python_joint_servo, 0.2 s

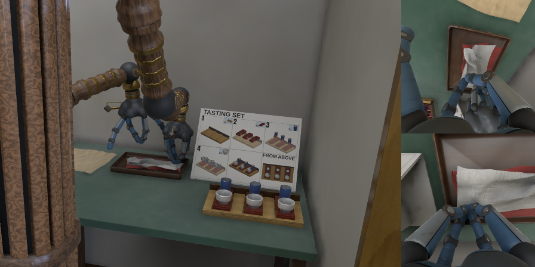R joints 4 30 -10 58 5 -88 -40, 754 -226 29, 0 0 -100, 71 70 0, 0, tips 0 -8 179, 11 0 180, 0 7 181, -11 0 180. L joints -16 25 -15 79 12 -98 -91, 669 -79 129, 5 -13 -99, 54 83 -9, 0, tips 0 3 174, 139 0 161, -1 -14 177, -139 0 161. Torso joints 561. Base. Camera -776 -558 617, 95 14 -28, 17 -98 6
right.servo_j([0.077, 0.524, -0.180, 1.017, 0.090, -1.529, -0.704])
right.gripper.move(0.000)
right.move_thumb(0.000, -0.008, 0.179)
right.move_index(0.011, 0.000, 0.180)
right.move_middle(0.000, 0.007, 0.181)
right.move_ring(-0.011, 0.000, 0.180)
left.servo_j([-0.282, 0.444, -0.256, 1.385, 0.202, -1.702, -1.585])
left.gripper.move(0.000)
left.move_thumb(0.000, 0.003, 0.174)
left.move_index(0.139, 0.000, 0.161)
left.move_middle(-0.001, -0.014, 0.177)
left.move_ring(-0.139, 0.000, 0.161)
torso.move(0.561)
base.move(0.000, 0.000, 0.000)

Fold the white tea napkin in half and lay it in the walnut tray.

right.servo_j([0.076, 0.525, -0.180, 1.014, 0.090, -1.528, -0.704])
right.move_thumb(0.000, 0.022, 0.158)
right.move_index(-0.032, 0.000, 0.146)
right.move_middle(0.000, -0.036, 0.147)
right.move_ring(0.032, 0.000, 0.146)
left.gripper.move(0.013)
left.move_thumb(0.000, 0.013, 0.175)
left.move_index(0.140, 0.000, 0.160)
left.move_middle(0.000, -0.020, 0.177)
